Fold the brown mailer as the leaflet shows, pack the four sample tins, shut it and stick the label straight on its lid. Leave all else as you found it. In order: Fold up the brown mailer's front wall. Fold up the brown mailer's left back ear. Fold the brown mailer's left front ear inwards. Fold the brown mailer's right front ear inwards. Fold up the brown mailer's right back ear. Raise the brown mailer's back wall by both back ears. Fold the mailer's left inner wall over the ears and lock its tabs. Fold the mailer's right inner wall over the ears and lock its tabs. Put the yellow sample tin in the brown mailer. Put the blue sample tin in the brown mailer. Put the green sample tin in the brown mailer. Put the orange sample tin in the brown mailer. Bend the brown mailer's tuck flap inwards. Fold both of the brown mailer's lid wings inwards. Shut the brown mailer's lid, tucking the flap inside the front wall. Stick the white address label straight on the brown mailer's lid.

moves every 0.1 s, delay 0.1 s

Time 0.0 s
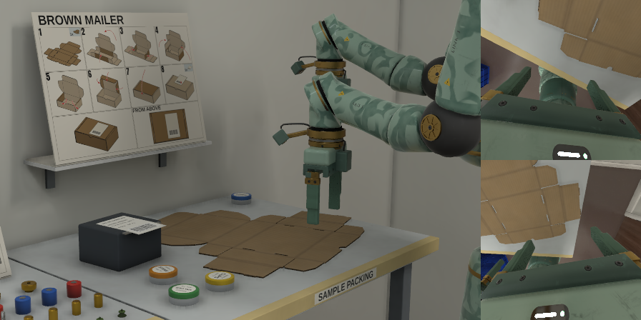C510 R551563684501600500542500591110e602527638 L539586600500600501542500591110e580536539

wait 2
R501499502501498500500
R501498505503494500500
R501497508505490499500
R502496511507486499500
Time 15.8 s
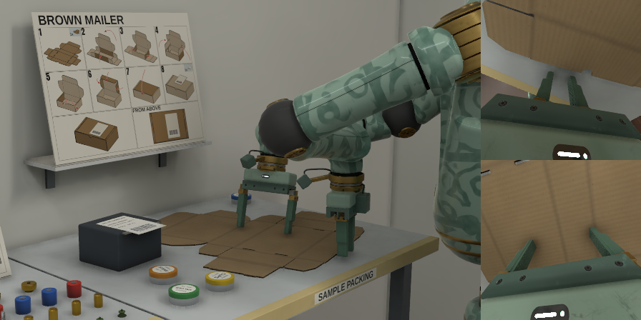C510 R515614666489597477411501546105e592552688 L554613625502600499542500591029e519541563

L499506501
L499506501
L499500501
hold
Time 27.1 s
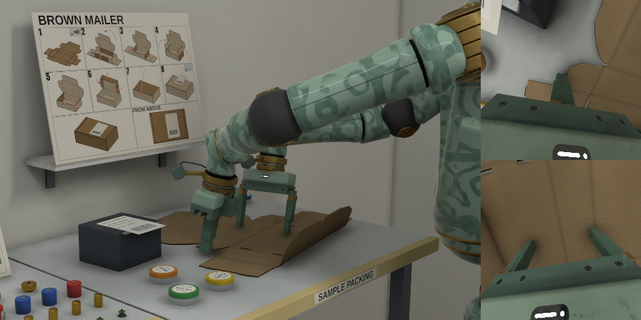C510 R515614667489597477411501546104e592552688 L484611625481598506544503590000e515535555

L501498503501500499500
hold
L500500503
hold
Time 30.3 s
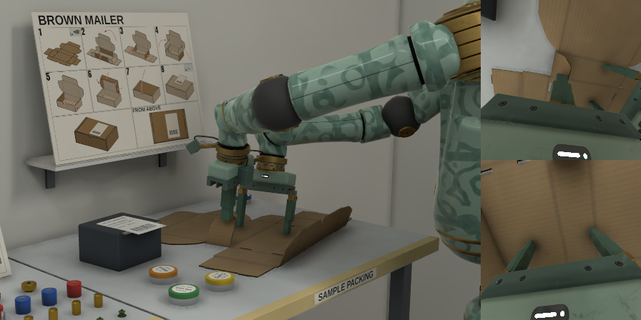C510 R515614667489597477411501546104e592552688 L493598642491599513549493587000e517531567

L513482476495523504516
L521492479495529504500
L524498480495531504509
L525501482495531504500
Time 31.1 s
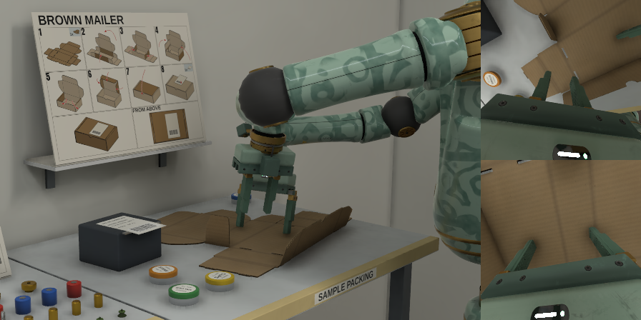C510 R515614667489597477411501546104e592552688 L510591625485598509596512526046e511527549

L525501482495531504509
L524501482495531505500
L525502482495530504508
L530503480495528504500
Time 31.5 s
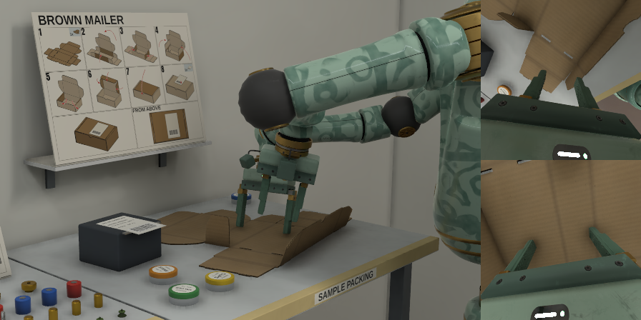C510 R515614667489597477411501546104e592552688 L521592617482598510596520480064e511527543

L535506478496524503500
L538515478497515502500
L535525480
L522534488
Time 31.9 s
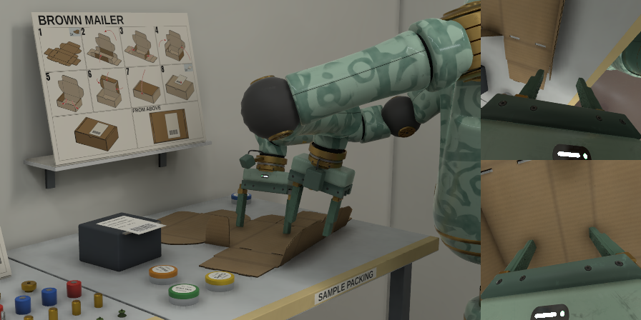C510 R515614667489597477411501546104e592552688 L536596608480597511585522453064e512530539

L507536495
L500525499
hold
hold
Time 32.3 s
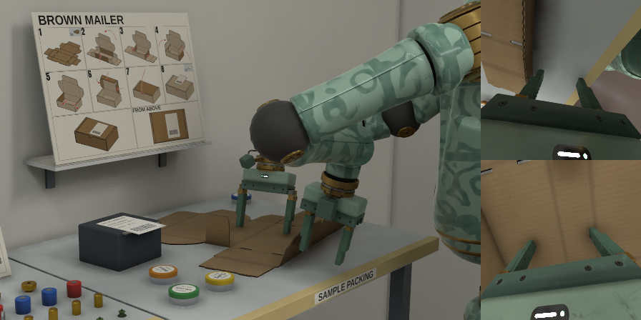C510 R515614667489597477411501546104e592552688 L539608606481598510585522453064e516538538

hold
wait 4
L490500500
L482500499501501500504
L482500501
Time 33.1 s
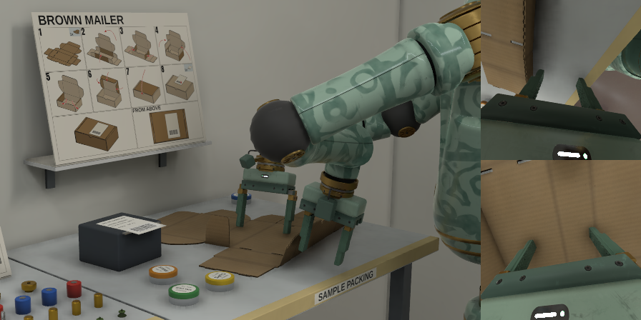C510 R515614667489597477411501546104e592552688 L538608606481598510585522453064e516538538

L485500503500500500505
L487501505
L488501506500500500507
L489500508499500498500
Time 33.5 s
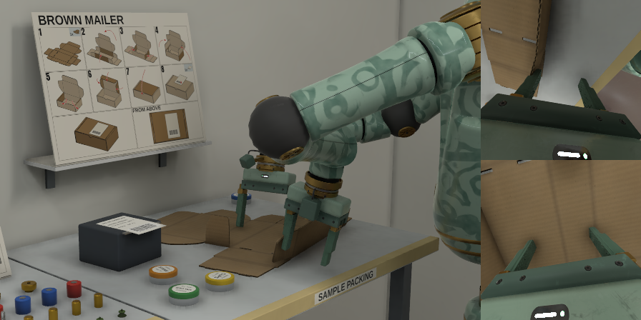C510 R515614667489597477411501546104e592552688 L531608607481598511585522452072e515536536

L490499512498500496505
L491498517498500494500
L493497521498500491500
L496496525499500489500
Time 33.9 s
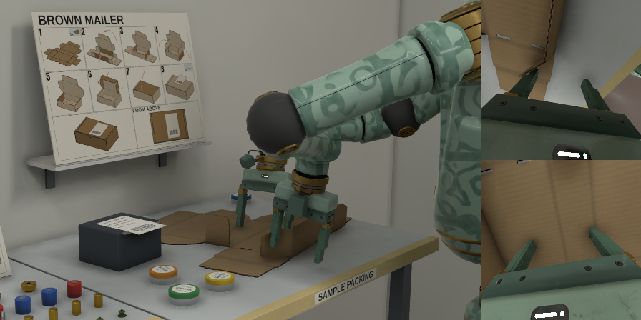C510 R515614667489597477411501546104e592552688 L527608611486599509586516452084e514535540

L501496527501500488500
L507497526502500490500
L511498523504500492480
L510499522505500494500
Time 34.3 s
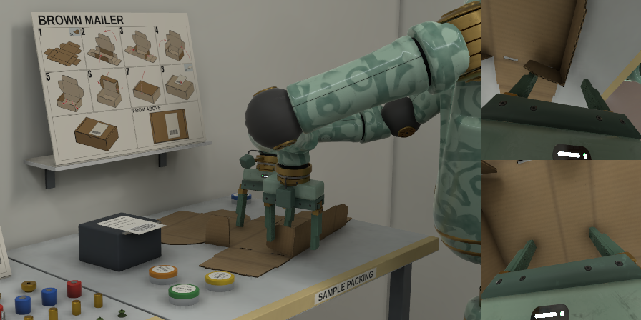C510 R515614667489597477411501546104e592552688 L528606622502600509587502452084e514535548

L508500521505501496460
L505500517504500498470
L505500512502500499482
L503500507
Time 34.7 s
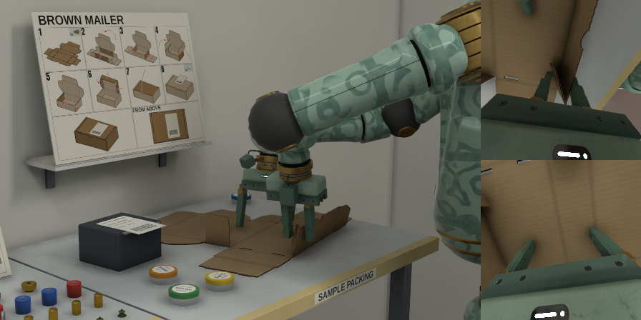C510 R515614667489597477411501546104e592552688 L531606630509598515587500451034e515537552

L502500504
hold
hold
L500501500500500500490
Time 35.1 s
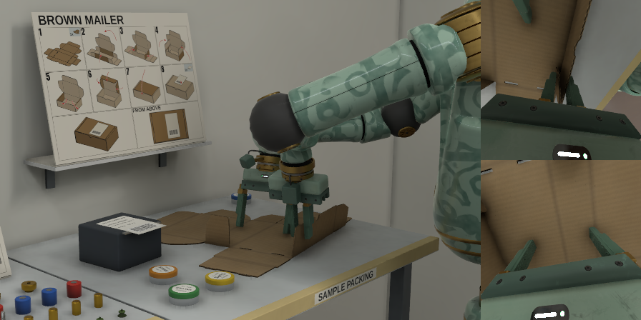C510 R515614667489597477411501546104e592552688 L533606632509598515587500451019e516537554

L500501500500500500490
hold
hold
hold
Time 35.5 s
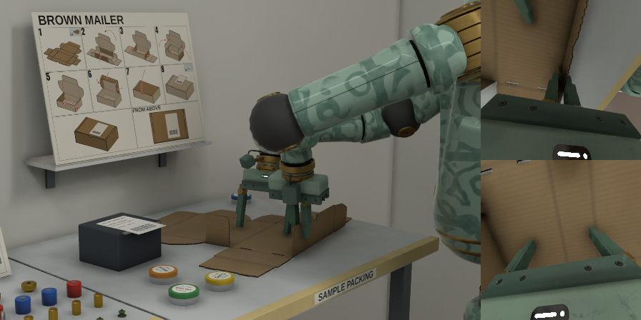C510 R515614667489597477411501546104e592552688 L532606632508598516587501452011e516537554

L501501499499500499497
hold
L500501498500501499525
L498501495
L495500492499500500538
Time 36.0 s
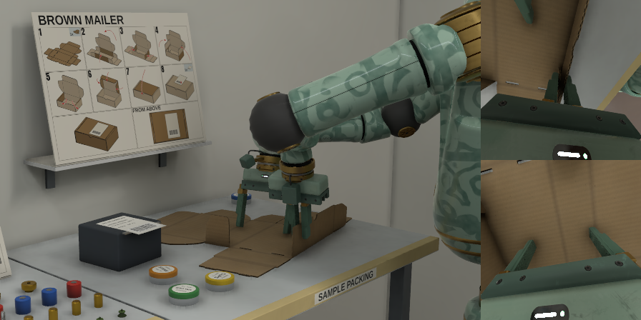C510 R515614667489597477411501546104e592552688 L532606632508598516587500451025e516537553

L495500489498500500500
L493500485496500501521
L490500480494500503500
R502498500 L489491476495500506500
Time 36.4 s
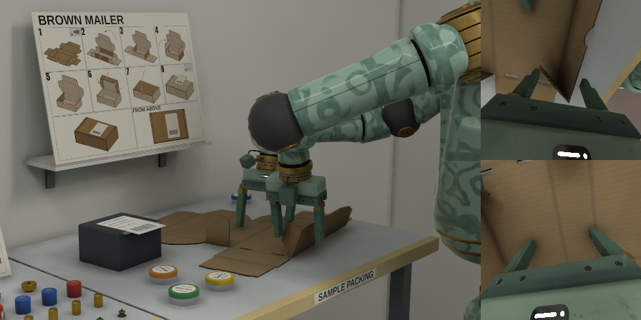C510 R515614667489597477411501546104e592552688 L530606627508599513587500451084e515536550

R503476500 L490476473497500510500
R505454500501501501496 L490466484499499510503
R512446501502501501500 L487465504501499505500
R525459503505500502490 L482474526503500499506
